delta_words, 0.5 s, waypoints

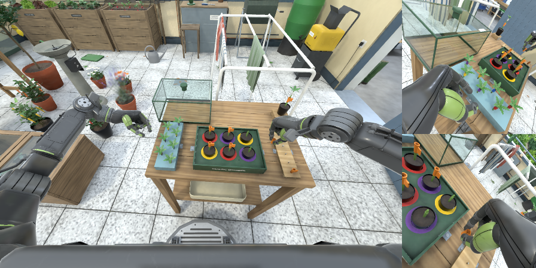R 276 446 327, -1 100 2, -28 -2 96, 0, tips 15 35 124, 16 55 125, 6 44 65, -10 41 57, -21 40 52. L -227 461 377, 65 53 -55, -57 -14 -81, 10, tips 15 -29 124, 16 -64 125, 6 -43 75, -10 -40 66, -21 -39 60. Base. Head 0 52. Camera 550, 0 78 62, 100 0 0

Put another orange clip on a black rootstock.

R left 78 up 21 away 51 tipaway 0t502513496i502487495m500500498r500501499l500500499 L left 1 tipaway 0 open 1t500499500i500500500m500500500r500500501l500500500 B500500500 E500500
